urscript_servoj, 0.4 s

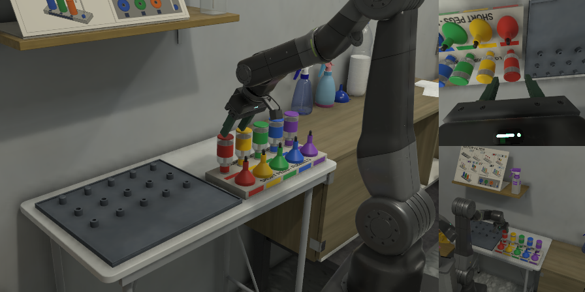R joints 9 17 99 -2 33 4, 537 -149 166, 49 -10 -86, 20 98 0, 57. Torso joints 308. Base. Camera -124 902 641, 51 -76 -39, -82 -57 2
servoj([0.1617, 0.3031, 1.7306, -0.0400, 0.5807, 0.0639])
rq_move(123)
set_torso([0.308])
set_base([0.000, 0.000, 0.0000])

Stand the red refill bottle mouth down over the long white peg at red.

servoj([0.1531, 0.1008, 1.8612, -0.0426, 0.6542, 0.0717])
set_base([0.000, 0.000, -0.0004])
